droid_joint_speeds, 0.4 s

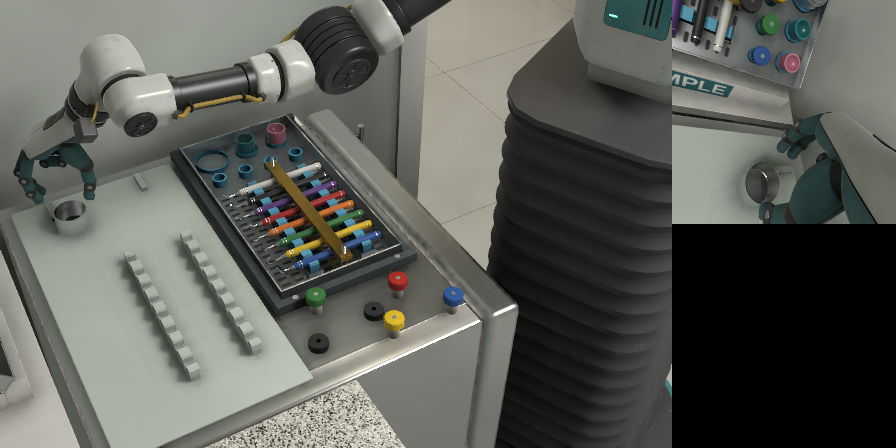R joints 53 32 44 -1 -68 36, 581 -614 70, 0 0 -100, 56 -83 0, 56, tips 15 11 124, 24 82 125, 7 83 125, -10 40 67, -21 39 60. Torso joints 344. Base. Camera 1173 295 901, -61 -44 -67, -58 82 -1

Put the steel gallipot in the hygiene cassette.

[-0.06, -0.04, -0.07, -0.04, 0.13, 0.06, 0.44, 0.000, 0.005, 0.000, 0.000, -0.006, 0.000, 0.000, -0.006, 0.000, 0.000, 0.000, 0.000, 0.000, 0.000, 0.000, 0.000, 0.000, 0.000, 0.000]
